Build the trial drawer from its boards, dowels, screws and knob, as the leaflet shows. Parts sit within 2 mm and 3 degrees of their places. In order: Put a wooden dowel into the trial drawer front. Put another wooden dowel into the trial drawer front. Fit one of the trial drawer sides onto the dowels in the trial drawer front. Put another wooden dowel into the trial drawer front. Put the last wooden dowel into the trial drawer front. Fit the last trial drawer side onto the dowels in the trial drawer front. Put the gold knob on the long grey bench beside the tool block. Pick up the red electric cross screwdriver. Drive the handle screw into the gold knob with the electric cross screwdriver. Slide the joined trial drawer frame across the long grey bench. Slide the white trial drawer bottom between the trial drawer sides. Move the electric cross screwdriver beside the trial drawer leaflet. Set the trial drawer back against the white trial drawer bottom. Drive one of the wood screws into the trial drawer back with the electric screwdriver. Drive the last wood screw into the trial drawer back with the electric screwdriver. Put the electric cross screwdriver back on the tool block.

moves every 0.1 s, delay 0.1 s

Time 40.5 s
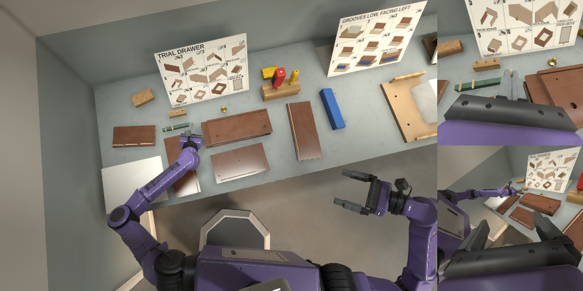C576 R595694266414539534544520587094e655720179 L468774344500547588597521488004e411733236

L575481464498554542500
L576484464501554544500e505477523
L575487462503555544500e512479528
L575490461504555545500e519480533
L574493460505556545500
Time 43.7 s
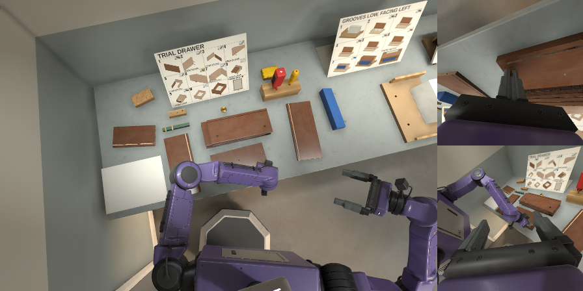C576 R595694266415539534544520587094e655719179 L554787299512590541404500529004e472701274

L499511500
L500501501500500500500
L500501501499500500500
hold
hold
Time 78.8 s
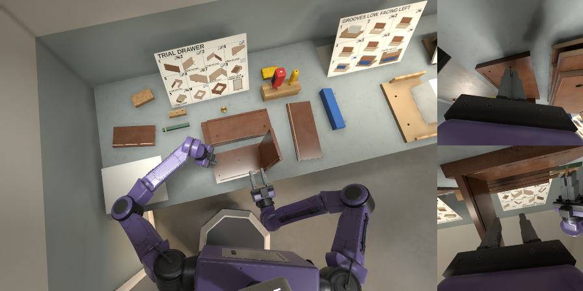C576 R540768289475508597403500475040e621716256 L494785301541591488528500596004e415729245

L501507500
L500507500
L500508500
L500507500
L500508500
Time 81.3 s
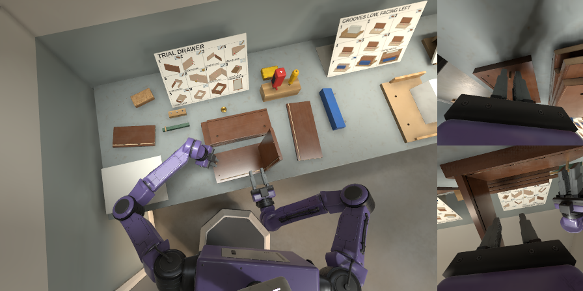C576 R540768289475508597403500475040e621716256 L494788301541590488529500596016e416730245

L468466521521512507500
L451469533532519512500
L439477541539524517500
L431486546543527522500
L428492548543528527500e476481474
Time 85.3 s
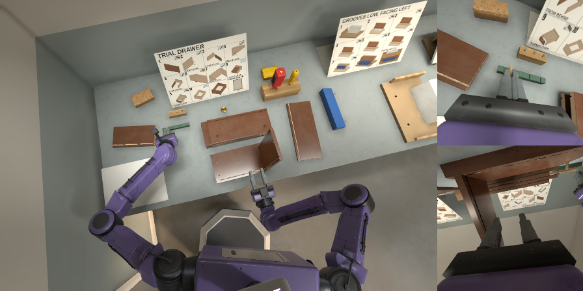C576 R540768289475508597403500475040e620716256 L436783339486570570593486533004e402718233

L566500450471477459500
L568502448470479462500
L568502446469480465500e505508505
L568500445468482467500
L566499443467484470500
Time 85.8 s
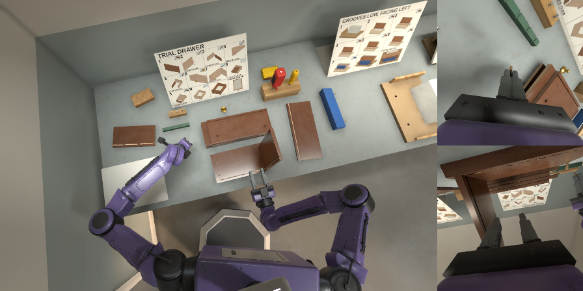C576 R540768289475508597403500475040e620716256 L462782320512591539563462568004e403717234

L565497442466486471500
L563495441465487473500
L562493440464489474500
L558493442464490477500e510519502
L553495446466492479500e511522500
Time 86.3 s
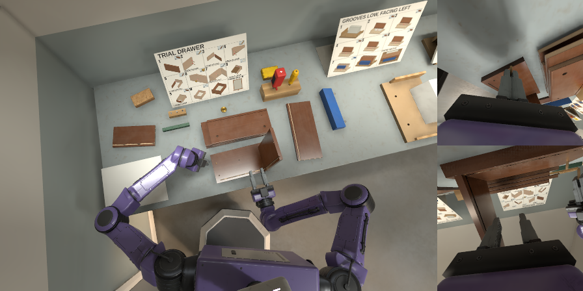C576 R540768289475508597403500475040e621717256 L487781298544590503536479591004e405722236

L538505459474495485500
L523514475484497491500
L510515489
L504511496
hold
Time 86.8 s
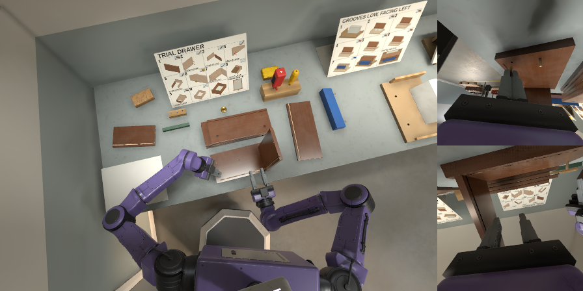C576 R540768289475508597403500475040e620716256 L499784286558579483529500596004e409729236

hold
hold
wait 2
L500501500500500499500
L500503500
L500505500
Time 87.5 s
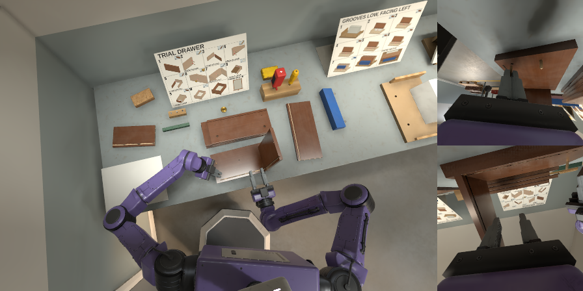C576 R540768289475508597403500475040e620716256 L499785286559579482529500596004e409729236

L500506500
L500506500
L500506500
L500507500
L500507500
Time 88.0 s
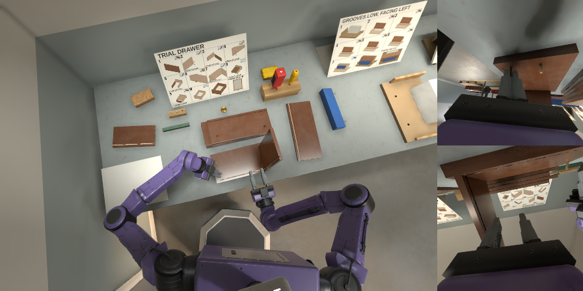C576 R540768289475508597403500475040e620716256 L499787286559579483529500596004e409730236

L500508500
L500509500
L500510500
L500511500
L500512500
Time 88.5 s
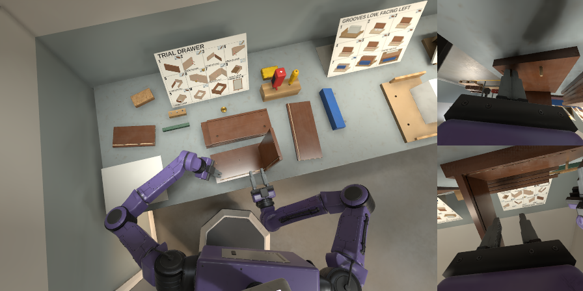C576 R540768289475508597403500475040e620716256 L499789286560578483529500596004e410730236

L500500501500500500500
L500499500
hold
hold
hold
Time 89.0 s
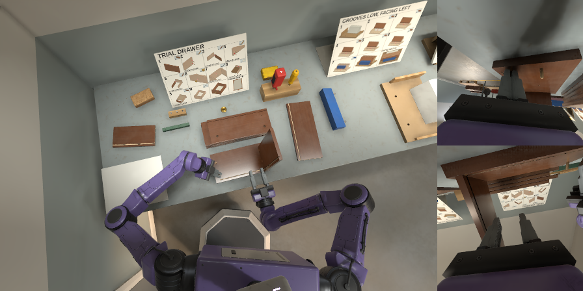C576 R540768290475508597403500475040e620716256 L499789286560578482529500596004e410731236

hold
L500499500
hold
R501501499500501500478 L500499500500500500512
R512507493498505503500
R526515486496512507500
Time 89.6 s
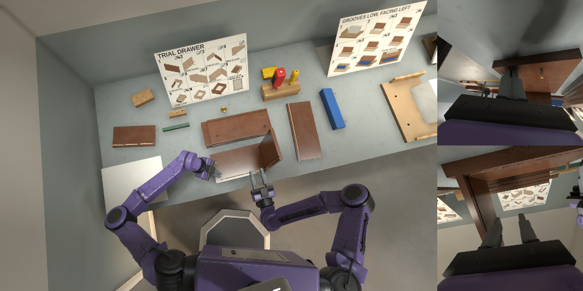C576 R540768289475508597403500475022e620716256 L499789286560578482529500596010e410731236

R545522481493519511500
R560526481492525515500
R571523487491529519500
R577519495492530522500e533503473
R579512506494531525500e536492473
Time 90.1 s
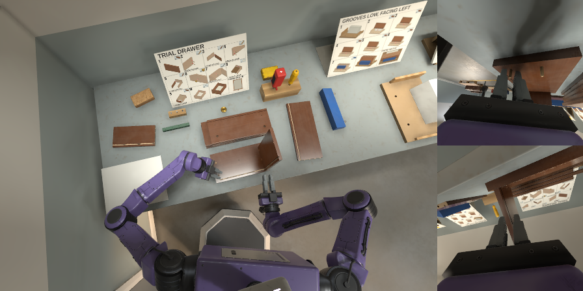C576 R556775284497515599401485499018e626722250 L499789286560578482529500596016e409730236

R580506515496531528500e537484472
R577500523497533532500e537479471
R574496528497534536500e536477468
R566494533497536541500e532478469
R558494536497538545500e525483472 L500498500
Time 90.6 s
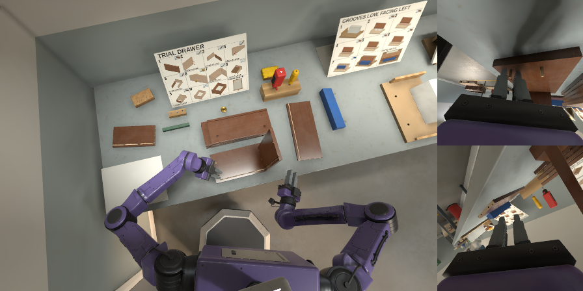C576 R587778290530528591423451540018e641717239 L499789286560578482529500596016e410730236

R544495538497540547500 L500496500
R531497538496542548500 L500494500
R517501537495544547500 L499492500
R506504536495546545500 L499491500
R496507535494549542500e478511526 L500490500
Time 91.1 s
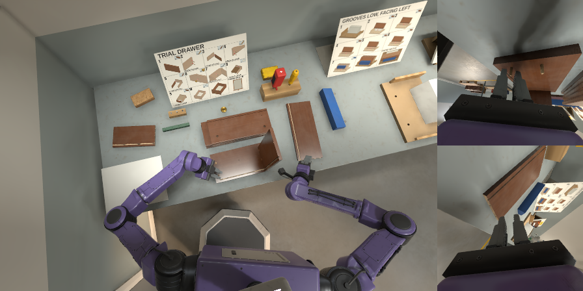C576 R604777305547558567494427568018e647712233 L499787286559578482529500596016e409730236

R488509536494551538500e469515533 L500489500
R482511536494554533500e458519539 L500489500
R479512537495555528500 L500490500
R478514534496553521500 L500491500
R480515531497548515500 L500492500
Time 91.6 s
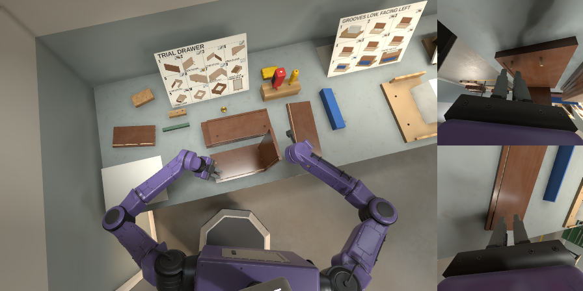C576 R600780320544586527571448548018e634717246 L499783286559578482529500596016e408728236

R486520521498534509500 L500492500
R492524512499520505500 L500493500
R497521505
hold
R501506501
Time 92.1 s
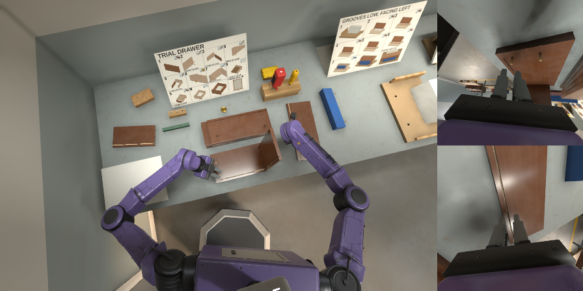C576 R595788328538592504591461512018e617722255 L499780286559578483529500596016e408727236

R501502500
hold
hold
R500507500
R500513500500499499500
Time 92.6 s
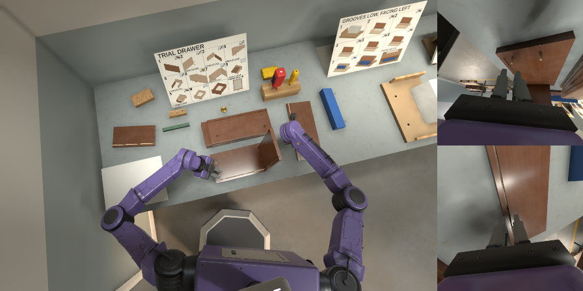C576 R595789328538592505591461512018e617723255 L499780286559578482529500596016e408727236

R500516500
R500514500
hold
R500505500501500500500
hold
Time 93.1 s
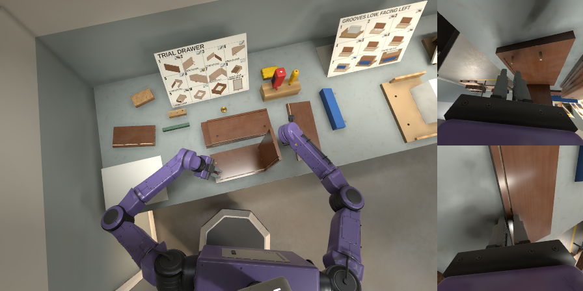C576 R595794328539592505591460512018e615725255 L499780286560578482529500596016e408727236

R500501500
hold
R500501500500500500482
hold
hold
hold
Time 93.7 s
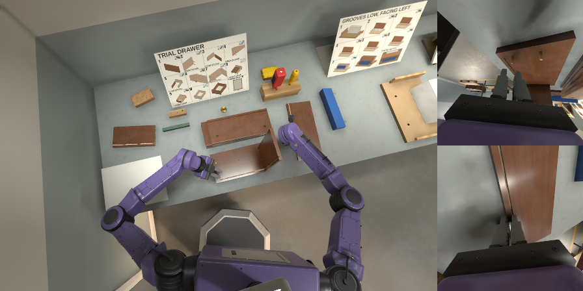C576 R595794328539592506591460512011e615725255 L499780286559578482529500596016e408727236

hold
L500500500
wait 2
R500502500
R501503500500499500500
R506503497500494500500
R512503493500487500500
R518503490499481500500
R522503488499478500500e533503478
R524503487499477500500
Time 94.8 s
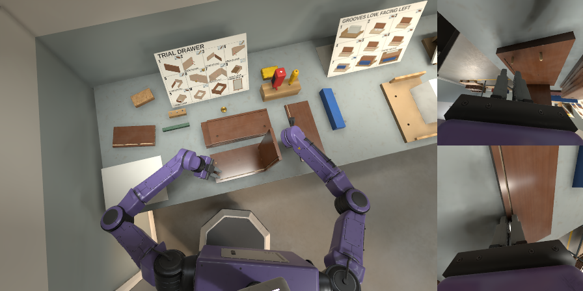C576 R598794327538592511589460523011e620725253 L499780286560578482529500596016e408727236

R524503487499477500500
R523503487499476499500
R523503487499476499500
R523503486499476499500
R524503486499477499500
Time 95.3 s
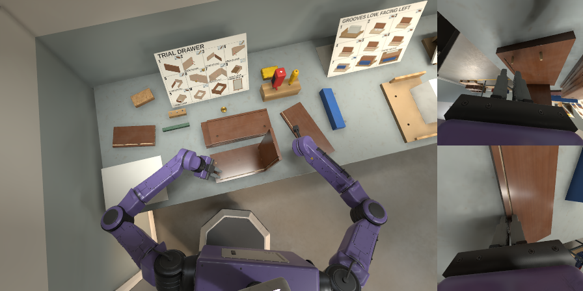C576 R606794322533592523577460549011e633725243 L499780286560578482529500596016e408727236

R523503486499477499500
R523503486499477499500
R522503486498476499500
R521503486498476499500
R520503486498476499500
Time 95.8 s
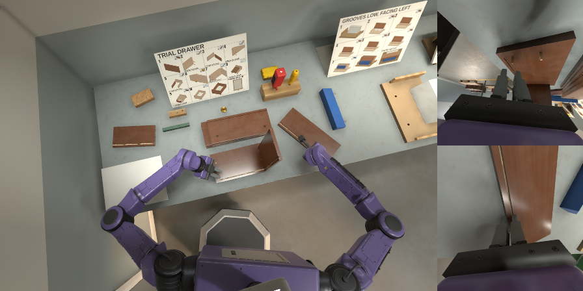C576 R615794317525592531558460571011e644722233 L499780286560578482529500596016e408727236

R519503486499477499500
R517503487499477499500e515493475
R515503487499476499500
R514503488499476499500
R513503487499476499500
